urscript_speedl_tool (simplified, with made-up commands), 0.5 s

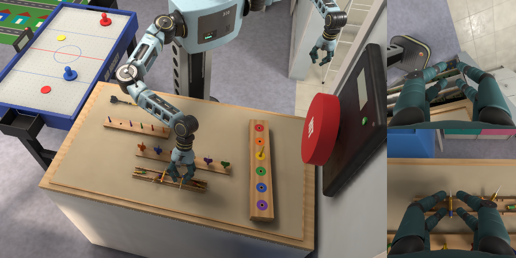R -50 1069 544, -11 89 -43, -98 -1 22, 17, tips 19 -17 131, 19 16 131, -19 17 131, -19 -17 131. L 603 1020 1143, 0 100 -1, 84 -1 -55, 16, tips 19 16 131, 19 -16 131, -19 -16 131, -19 16 131. Base. Camera 1142, 0 81 58, 100 0 0

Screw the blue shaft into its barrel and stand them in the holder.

right: speedl(in_tool([0.001, 0.000, -0.007, 0.01, 0.17, 0.01]), a=5)
right: rq_move(216)
right: set_thumb([0.000, 0.000, 0.000])
right: set_index([0.000, 0.000, 0.000])
right: set_middle([0.000, 0.000, 0.000])
right: set_ring([0.000, 0.000, 0.000])
left: speedl(in_tool([0.000, 0.000, 0.000, 0.00, 0.00, 0.00]), a=5)
left: rq_move(217)
left: set_thumb([0.000, 0.000, 0.000])
left: set_index([0.000, 0.000, 0.000])
left: set_middle([0.000, 0.000, 0.000])
left: set_ring([0.000, 0.000, 0.000])
set_base([0.000, 0.000, 0.000])
